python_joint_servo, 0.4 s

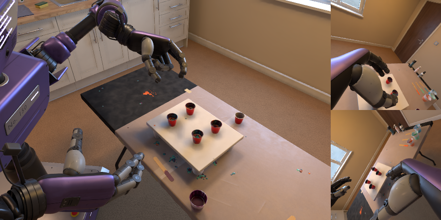R joints 65 48 0 129 91 -87 107, 649 -251 1058, -1 96 -27, 91 -10 -41, 168, tips 26 -18 216, 37 182 218, 7 183 219, -22 184 213, -49 181 180. L joints 138 50 -92 125 -117 67 -36, 809 133 1081, 45 -74 -51, -82 -56 10, 90, tips 26 -20 218, 41 -135 219, 11 -137 219, -17 -70 116, -37 -68 105. Torso joints 148. Camera 869 -695 1617, -7 75 -66, 100 9 -1
right.servo_j([1.129, 0.837, 0.002, 2.257, 1.594, -1.517, 1.875])
right.gripper.move(0.168)
right.move_thumb(0.026, -0.018, 0.216)
right.move_index(0.037, 0.182, 0.218)
right.move_middle(0.007, 0.183, 0.219)
right.move_ring(-0.022, 0.184, 0.213)
right.move_little(-0.049, 0.181, 0.180)
left.servo_j([2.414, 0.875, -1.599, 2.185, -2.047, 1.174, -0.623])
left.gripper.move(0.090)
left.move_thumb(0.026, -0.020, 0.218)
left.move_index(0.041, -0.135, 0.219)
left.move_middle(0.011, -0.137, 0.219)
left.move_ring(-0.017, -0.070, 0.116)
left.move_little(-0.037, -0.068, 0.105)
torso.move(0.148)

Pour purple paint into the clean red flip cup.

right.servo_j([1.127, 0.836, 0.004, 2.256, 1.597, -1.516, 1.873])
left.servo_j([2.341, 0.761, -1.645, 2.041, -2.039, 0.974, -0.885])
left.gripper.move(0.078)
left.move_thumb(0.027, -0.028, 0.218)
left.move_index(0.041, -0.134, 0.220)
left.move_middle(0.011, -0.134, 0.219)
left.move_ring(-0.017, -0.071, 0.116)
left.move_little(-0.036, -0.068, 0.105)
